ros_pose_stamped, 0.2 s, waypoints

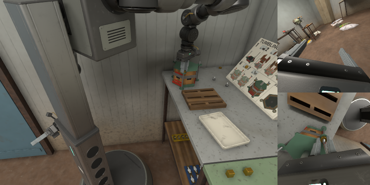R 520 -169 985, 0 0 -100, -99 13 0, 21. L -285 220 747, -99 -1 -14, 8 77 -63, 110. Base. Camera -263 -580 1422, 57 59 -57, 70 -72 -5
right_pose: {position: {x: 0.5202, y: -0.1690, z: 0.9851}, orientation: {x: -0.658, y: 0.753, z: 0.000, w: 0.000}}
right_gripper: {position: 0.0210}
left_pose: {position: {x: -0.2848, y: 0.2197, z: 0.7469}, orientation: {x: -0.254, y: -0.711, z: 0.226, w: 0.615}}
left_gripper: {position: 0.1100}
base: {forward: 0.0000, left: 0.0000, turn_left: 0.000}

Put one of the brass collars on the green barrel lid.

right_pose: {position: {x: 0.5202, y: -0.1692, z: 0.9839}, orientation: {x: -0.658, y: 0.753, z: -0.001, w: 0.001}}
right_gripper: {position: 0.0360}
left_pose: {position: {x: -0.2849, y: 0.2195, z: 0.7470}, orientation: {x: -0.254, y: -0.711, z: 0.226, w: 0.615}}
base: {forward: -0.0002, left: 0.0000, turn_left: 0.000}
